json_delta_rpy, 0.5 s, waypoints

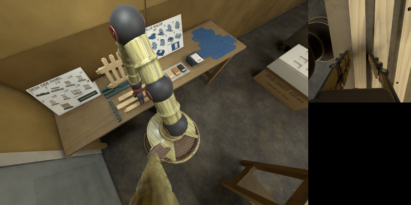R 415 -3 58, 0 0 -100, 99 -11 0, 49. Base. Camera 22 154 951, 30 -25 -92, -63 -77 0

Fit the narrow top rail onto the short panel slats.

{"arm": {"position": {"x": -2.6, "y": 0.1, "z": -32.4}, "rotation": {"roll": -0.1, "pitch": -0.1, "yaw": 0.5}}, "base": {"forward": 0.0, "left": 0.1, "turn_left": 0.0}}
